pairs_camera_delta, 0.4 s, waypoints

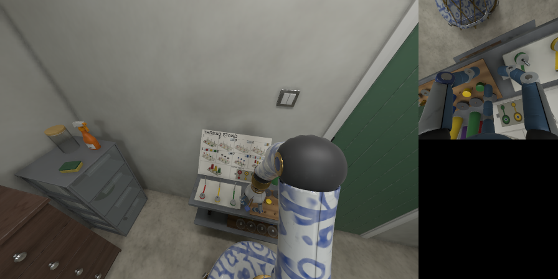R 209 324 701, 0 76 64, -40 -59 70, 38, tips 0 -26 146, 24 14 147, -23 13 146. Base. Camera 784, 0 -76 -65

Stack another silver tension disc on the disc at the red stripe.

position x=+151 y=+25 z=-10 rotation rx=-0.5 ry=+20.4 rz=+17.1 grip=+1 thumb thumb_x=+0 thumb_y=+0 thumb_z=+0 index index_x=-1 index_y=+0 index_z=+0 middle middle_x=-1 middle_y=+0 middle_z=+0 | base forward=+0 left=+0 turn_left=+0.0
